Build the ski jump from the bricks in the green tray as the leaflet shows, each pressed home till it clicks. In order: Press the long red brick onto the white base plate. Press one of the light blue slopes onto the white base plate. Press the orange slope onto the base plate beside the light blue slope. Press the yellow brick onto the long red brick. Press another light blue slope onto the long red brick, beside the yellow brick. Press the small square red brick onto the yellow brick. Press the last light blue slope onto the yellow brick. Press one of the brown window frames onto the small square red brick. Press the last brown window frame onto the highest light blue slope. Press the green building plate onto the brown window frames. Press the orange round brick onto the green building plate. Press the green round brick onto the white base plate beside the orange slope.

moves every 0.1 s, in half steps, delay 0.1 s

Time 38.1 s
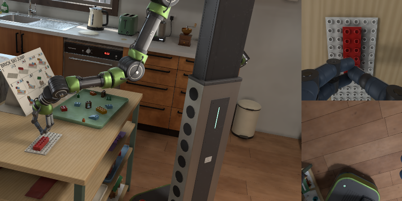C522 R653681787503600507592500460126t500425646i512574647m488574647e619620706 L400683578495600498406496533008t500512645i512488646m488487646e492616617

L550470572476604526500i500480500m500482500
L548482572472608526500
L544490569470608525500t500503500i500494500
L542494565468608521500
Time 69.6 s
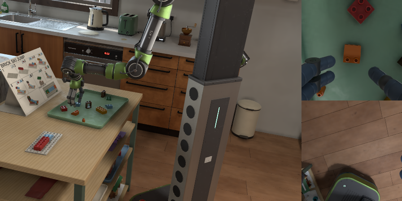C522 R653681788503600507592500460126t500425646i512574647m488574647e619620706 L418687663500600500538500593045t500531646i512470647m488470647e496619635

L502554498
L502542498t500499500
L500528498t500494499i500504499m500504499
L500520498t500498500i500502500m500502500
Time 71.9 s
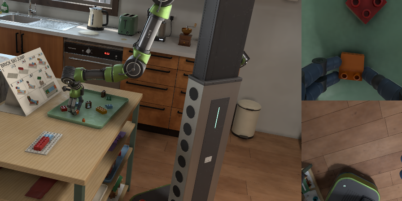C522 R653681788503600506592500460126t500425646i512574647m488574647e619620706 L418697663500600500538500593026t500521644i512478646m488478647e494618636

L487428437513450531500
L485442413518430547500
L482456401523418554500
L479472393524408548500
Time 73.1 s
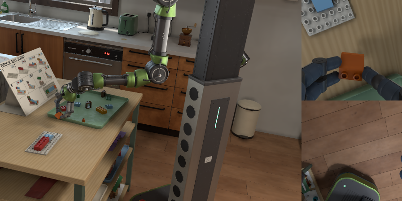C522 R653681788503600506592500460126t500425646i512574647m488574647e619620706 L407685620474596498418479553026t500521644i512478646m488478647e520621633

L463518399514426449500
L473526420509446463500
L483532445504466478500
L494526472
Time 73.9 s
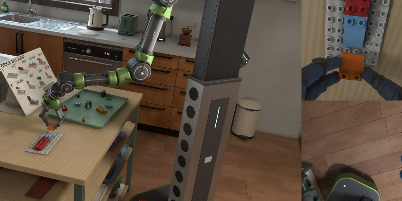C522 R653681788503600507592500460126t500425646i512574647m488574647e619620706 L402691603503600501401503513026t500521644i512478646m488478647e498619626

L502514498
L504528498
L504534496
L504528496
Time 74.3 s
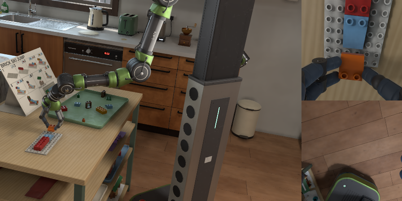C522 R653681788503600507592500460126t500425646i512574647m488574647e619620706 L402694603503600501401503513026t500521644i512478646m488478647e498619626

L502520496
L502512498
L502508498
hold
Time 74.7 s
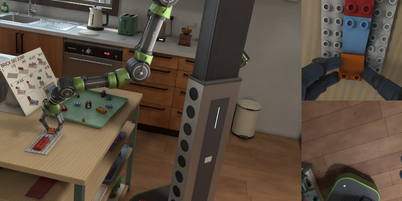C522 R653681788503600507592500460126t500425646i512574647m488574647e619620706 L402697603503600501401503513026t500521644i512478646m488478647e497619626

L502502498
Lm500520492
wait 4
L502500500
hold
hold
L502506500
L502512500
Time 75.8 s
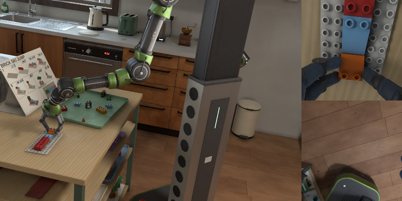C522 R653681788503600507592500460126t500425646i512574647m488574647e619620706 L402698603503600501401503513025t500521644i512478646m488478646e497619626

L502518500
L502522498
L502520498
hold
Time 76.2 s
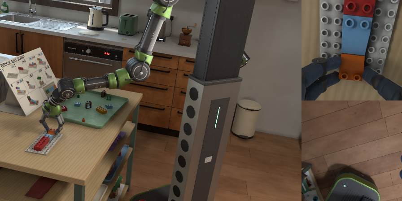C522 R653681788503600506592500460126t500425646i512574647m488574647e619620706 L402699603502600501401502513025t500520644i512478646m488478646e496619626

L502508500t500480493
L502502500500500498500
L502500500
hold
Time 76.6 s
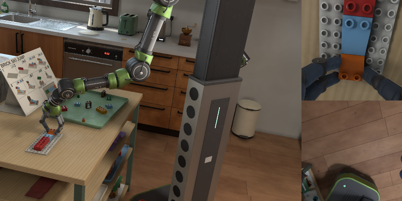C522 R653681788503600506592500460126t500425646i512574647m488574647e619620706 L402699603502600500401502513025t500521644i512478646m488478646e496619626

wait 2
Lt500484495i500514496m500515495
L502500498t500494499i500505499m500505499
Lt500501500i500499500m500499500
Lt500502500i500498500m500498500
Lt500503500i500497500m500497500
Lt500503500i500496500m500496500
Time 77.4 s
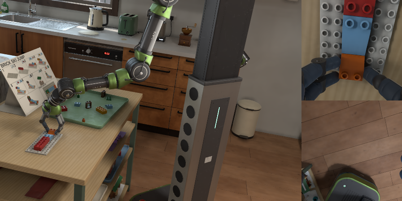C522 R653681788503600507592500460126t500425646i512574647m488574647e619620706 L402699603503600500401503513030t500523645i512476646m488476646e497619626

Lt500503500i500497500
Lt500503500m500498500
Lt500503500
Lt500503500
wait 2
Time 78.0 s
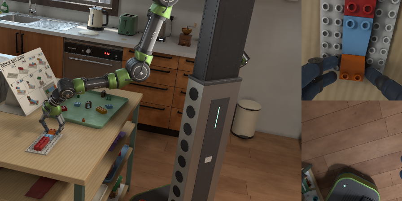C522 R653681788503600507592500460126t500425646i512574647m488574647e619620706 L402699602503600500401503513037t500527645i512473646m488473647e497619626

L500498500
hold
Li500499500
Lt500500501m500499500
L502496498t500503501i500497500m500497500
L502476498i500497500
L504452502500502502500t500503500m500497500
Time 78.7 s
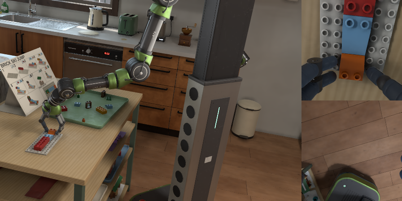C522 R653681788503600507592500460126t500425646i512574647m488574647e619620706 L402698603503600500401503513042t500530645i512471647m488471647e497619626

L513424515499514508500
L527408534496532518500
L545412562491552533500
L564428587486570547500
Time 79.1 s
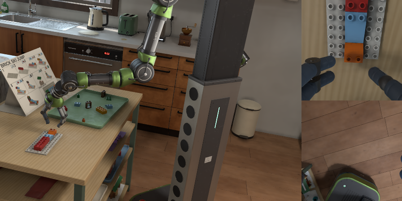C522 R653681788503600507592500460126t500425646i512574647m488574647e619620706 L404687605497600499402498522045t500532645i512470647m488470647e502620628

L577452604482582554500
L580470610481590554500
L580484612477596542500
L576492612476600526500
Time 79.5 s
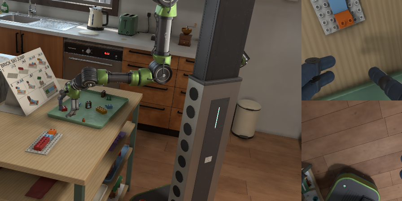C522 R653681788503600506592500460126t500425646i512574647m488574647e619620706 L415680621470595496424479562045t500532645i512470647m488469647e524621635

L574498614475604514500
L574500614474606504500
L576502614476606500500
L576500614476606496500
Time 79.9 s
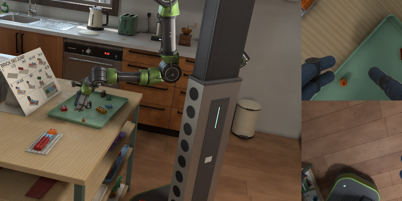C522 R653681788503600506592500460126t500425646i512574647m488574647e619620706 L426679640462592502471486595045t500532645i512470647m488469647e536619636

L576502614477606486500
L574502614476602474500
L572504614475598462500
L570508614472590454500
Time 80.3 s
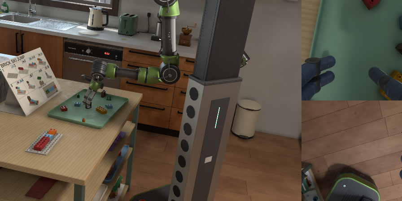C522 R653681788503600506592500460126t500425646i512574647m488574647e619620706 L439679661475596508532500595045t500532645i512470647m488469647e533620631

L565512607474578456500
L558518595479564464500
L546524572486544477500
L534526551493530487500
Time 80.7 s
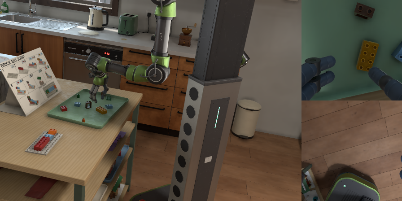C522 R653681788503600506592500460126t500425646i512574647m488574647e619620706 L449682676497600501564501576045t500532645i512470647m488469647e520621632

L520520528
hold
L504506504500502498500
hold
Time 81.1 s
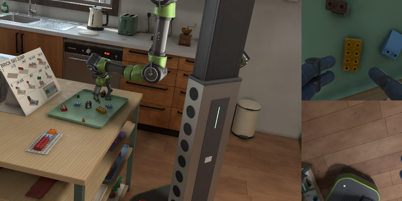C522 R653681788503600507592500460126t500425646i512574647m488574647e619620706 L452684680500600500570500572045t500532645i512470647m488469647e518621632

L500500498
hold
L500502498
L500522498
L500546498
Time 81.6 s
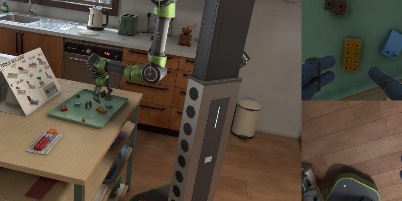C522 R653681788503600506592500460126t500425646i512574647m488574647e619620706 L452685680500600500570500572045t500532645i512470647m488469647e518621633

L500560496
L500564496
L500554498
L502544498t500498500i500502500m500503500
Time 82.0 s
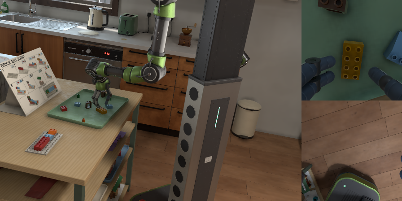C522 R653681788503600506592500460126t500425646i512574647m488574647e619620706 L451692680500600500570500572045t500532645i512470647m488469647e517621633

L500530498t500494499i500505499m500505499
L500520498t500498500i500502500m500502500
L500510498t500493499i500506499m500506499
Lt500501501i500499501m500499501
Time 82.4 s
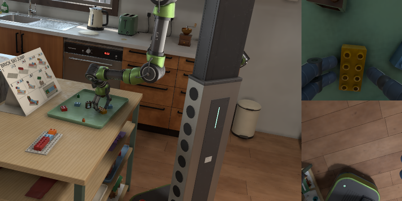C522 R653681788503600506592500460126t500425646i512574647m488574647e619620706 L451698680500600500570500572038t500528645i512473646m488473646e516621634

hold
Lt500498501i500503501m500503501
Lt500495500i500505500m500505500
Li500506500m500506500
Lt500494500i500506500m500506500
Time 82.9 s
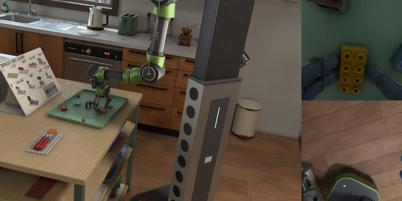C522 R653681788503600506592500460126t500425646i512574647m488574647e619620706 L451699680500600500570500572031t500524646i512476647m488476647e515621634

Lt500499500i500502500m500502500
Lt500489496i500509497m500509497
Lt500478490i500517493m500517493
Lt500469485i500524490m500524490
L500500498t500471485
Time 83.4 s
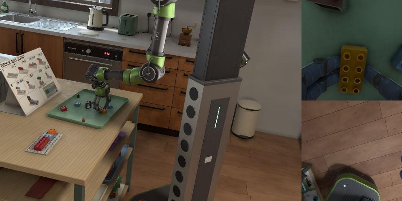C522 R653681788503600506592500460126t500425646i512574647m488574647e619620706 L451699680500600500570500572026t500522645i512479647m488479647e515621634

Lt500472486i500524490m500524490
hold
Lt500473487m500525490
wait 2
L500476496
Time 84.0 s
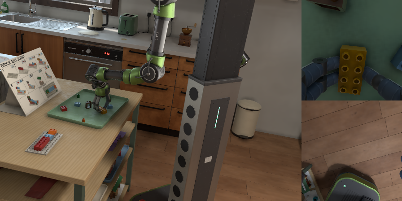C522 R653681788503600506592500460126t500425646i512574647m488574647e619620706 L451699680500600500570500572025t500521644i512478647m488478647e515621634

L497452490502498502500
L487428469507486507500
L475420442511472517500
L460428405521454532500
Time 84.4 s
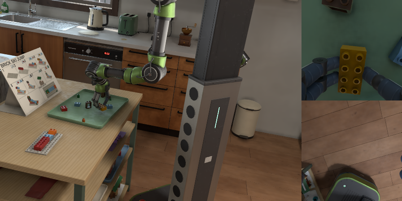C522 R653681788503600506592500460126t500425646i512574647m488574647e619620706 L450692678498600502567500574025t500521644i512478647m488478647e517621633

L447446376526440546500
L438466357524426548500
L431482349522418542500
L427492348516410527500
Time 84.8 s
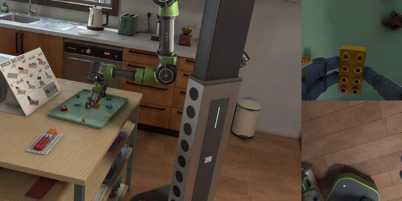C522 R653681788503600507592500460126t500425646i512574647m488574647e619620706 L442684660474596510540501592025t500521644i512478647m488478647e533620631

L425498346515406515500
L423500346517402507500
L423502346518400504500
L423502346520398504500
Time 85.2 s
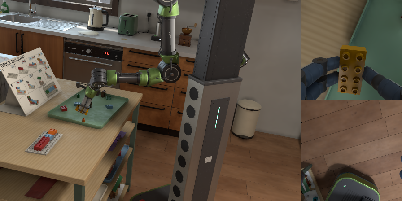C522 R653681788503600506592500460126t500425646i512574647m488574647e619620706 L430683636463593503491493599025t500521644i512478647m488478647e536619637

L422502344521398506500
L422502344523400506500
L423502346522402504500
L421502346523406490500
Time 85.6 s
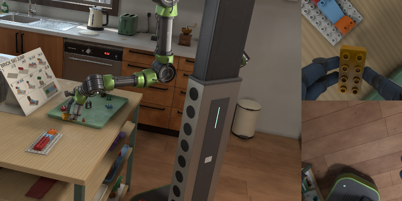C522 R653681788503600506592500460126t500425646i512574647m488574647e619620706 L418683612462592493441482579025t500521644i512479647m488478647e528620638

L419502346524410474500
L417504349526418456500
L419506354525428444500
L429510370522440448500
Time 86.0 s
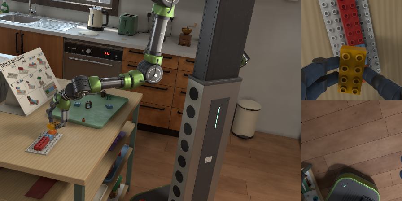C522 R653681788503600506592500460126t500425646i512574647m488574647e619620706 L407684588480598492410485540025t500520644i512479647m488478647e511621629

L440516391517454458500
L459526421510468475500
L476530452505482488500
L490524477
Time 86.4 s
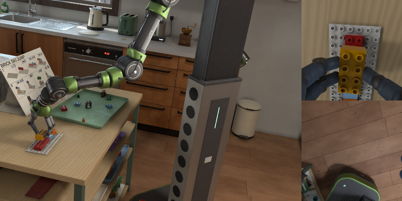C522 R652681787503600507592500460126t500425646i512574647m488574647e619620706 L398688571503600499401503516025t500521644i512479647m488478647e487614614

Lt500474488i500525489m500525489
L502504496
hold
hold
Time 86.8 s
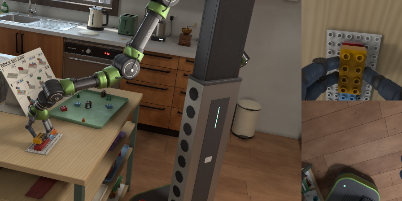C522 R653681788503600507592500460126t500425646i512574647m488574647e619620706 L397690569504600499401504514025t500521644i512479646m488479646e483612611

hold
L502502500
L502506500
L504512502
L504514502
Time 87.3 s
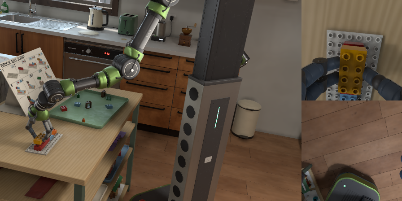C522 R653681788503600507592500460126t500425646i512574647m488574647e619620706 L397691569504600499401504514025t500521644i512479646m488479646e483612611

L504514502
L502510500
hold
L500504498
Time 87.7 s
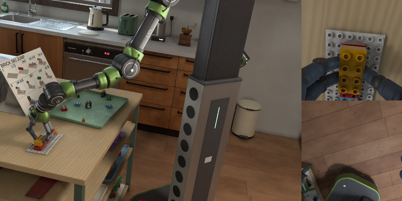C522 R653681788503600507592500460126t500425646i512574647m488574647e619620706 L398693570504600499401504514025t500521644i512479646m488479646e483612611

hold
L502502500
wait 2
L502506500
L502512500
L502518500
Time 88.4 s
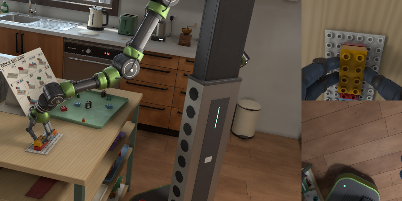C522 R653681788503600507592500460126t500425646i512574647m488574647e619620706 L397693570504600499401504514025t500521644i512479646m488479646e483612611

L502524500
L502530500
L502534500
Lt500472487i500523491m500524491
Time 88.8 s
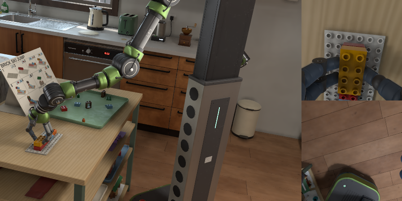C522 R653681788503600506592500460126t500425646i512574647m488574647e619620706 L397694570503600499401503514025t500521644i512479646m488479646e482611610

L504526500
L504514500
L504502500
L504500500
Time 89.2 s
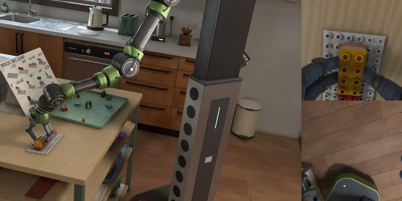C522 R653681788503600506592500460126t500425646i512574647m488574647e619620706 L397694570503600499401503514025t500520644i512478646m488478646e482611610

L504500500
hold
hold
hold
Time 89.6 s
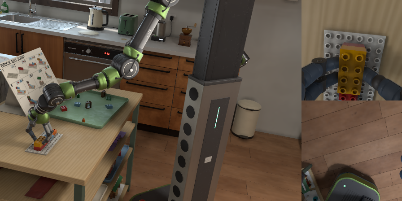C522 R653681787503600507592500460126t500425646i512574647m488574647e619620706 L397694570504600499401504514025t500520644i512478646m488478646e483612611

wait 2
Lt500484494i500514496m500514496
L500500500t500499500i500501500m500502500
Lt500501500i500499500m500499500
L500500500t500502500i500498500m500498500
Lt500503500i500497500m500497500
hold
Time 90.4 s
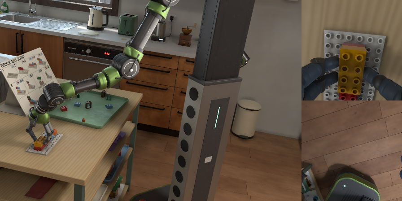C522 R653681788503600507592500460126t500425646i512574647m488574647e619620706 L398694570504600499401504514030t500523644i512476646m488476647e483612611

Lm500498500
Lt500502500i500498500m500498500
Lt500503501
Lt500503501
Lt500503501i500499500m500499500
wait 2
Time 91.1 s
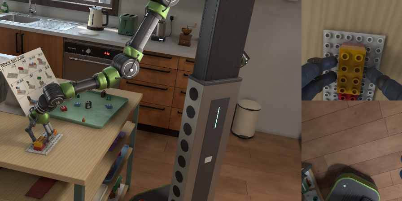C522 R653681788503600507592500460126t500425646i512574647m488574647e619620706 L397694570504600499401504514039t500528645i512472646m488472647e483612611

L502474500t500503500i500497500m500497500
L504450504500504502500
L516428527497524508500
L533424553491550517500
L547436580484576527500t500501500
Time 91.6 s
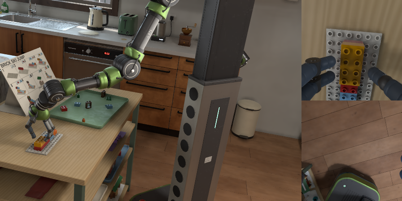C522 R653681787503600507592500460126t500425646i512574647m488574647e619620706 L398689570503600499401503517044t500531645i512470647m488470647e485613613

L554454594479590536500
L554472598473598538500
L554486596469602539500
L550494594467604531500
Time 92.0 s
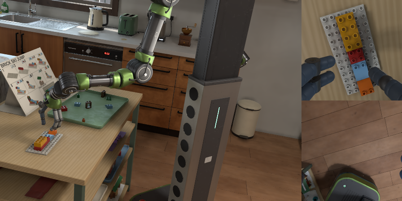C522 R653681788503600507592500460126t500425646i512574647m488574647e619620706 L406680585481598490422492563045t500532645i512470647m488470647e505620625

L548498590466606523500
L546498586465606513500
L543500585466608503500
L543500581463608495500
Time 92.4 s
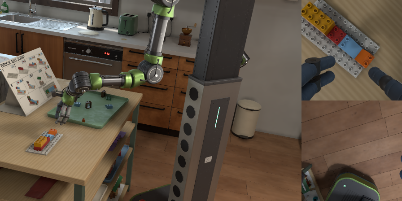C522 R653681788503600507592500460126t500425646i512574647m488574647e619620706 L413679600463592487470501595045t500532645i512470647m488470647e514621631

L541500579463608493500
L541500577463606493500
L541500575463606495500
L540500573461606495500
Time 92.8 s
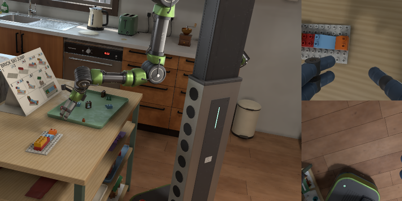C522 R653681788503600507592500460126t500425646i512574647m488574647e619620706 L419679612459591491528521594045t500532645i512470647m488470647e517621633

L540500573462606497500
L538500571460606499500
L538500571460606501500
L538500571460606503500
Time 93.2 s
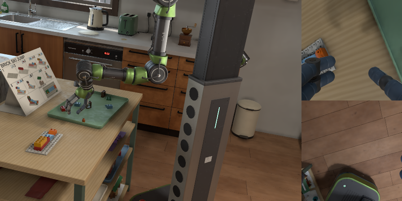C522 R653681788503600506592500460126t500425646i512574647m488574647e619620706 L424679623457590495569536563045t500532645i512470647m488470647e520621633

L538498569460606505500
L538500569458606508500
L538500569458606508500
L538500571459606510500
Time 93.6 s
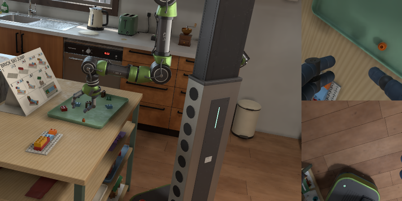C522 R653681788503600506592500460126t500425646i512574647m488574647e619620706 L430679634454589501588546506045t500532645i512470647m488470647e526621633

L538500571459604512500
L540500571459604514500
L540500571459604514500
L540498573459604514500
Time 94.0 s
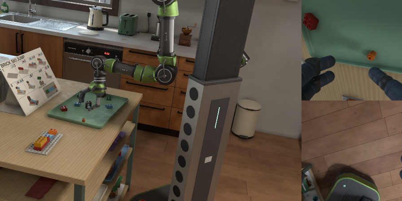C522 R653681788503600506592500460126t500425646i512574647m488574647e619620706 L436679648451587509568544442045t500532645i512470647m488470647e534620627

L541500575459606516500
L541500577461606515500
L541500579461606515500
L541500581460604507500
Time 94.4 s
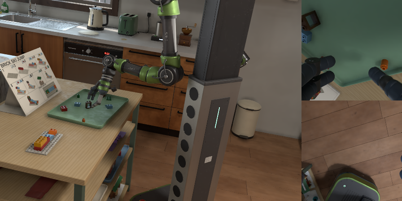C522 R653681788503600506592500460126t500425646i512574647m488574647e619620706 L442679658452586516527532409045t500532645i512470647m488470647e537618621

L541498583460604499500
L541500585457602488500
L539500585454600478500
L540502589453596470500
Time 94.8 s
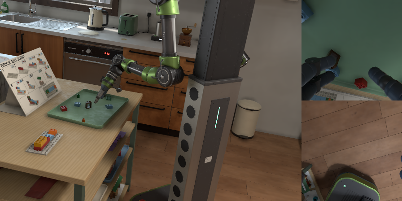C522 R653681788503600506592500460126t500425646i512574647m488574647e619620706 L448679672462590522472511405045t500532645i512470647m488470647e534618615

L540504591453594464500
L542510595457590464500
L542514593461584467500
L537522575474566478500
